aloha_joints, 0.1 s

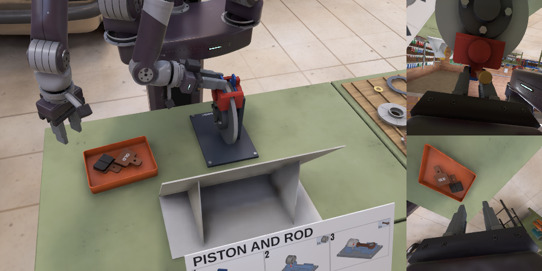R joints 29 21 18 107 -10 34 114, 365 -386 1021, -6 -8 -99, 71 -70 2, 38. L joints -58 54 6 95 148 -92 -14, 297 33 1043, 3 94 -33, -100 3 1, 24. Torso joints 780. Base. Camera 1021 -254 1619, -66 22 -72, 30 95 2
[-1.007, 0.939, 0.102, 1.655, 2.587, -1.608, -0.247, 0.25, 0.510, 0.366, 0.321, 1.873, -0.182, 0.597, 1.996, 0.40, 0.780, 0.000, 0.000, 0.000]

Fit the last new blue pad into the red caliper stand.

[-1.009, 0.939, 0.102, 1.655, 2.589, -1.609, -0.247, 0.40, 0.510, 0.366, 0.321, 1.873, -0.182, 0.596, 1.996, 0.40, 0.780, 0.000, 0.000, 0.000]
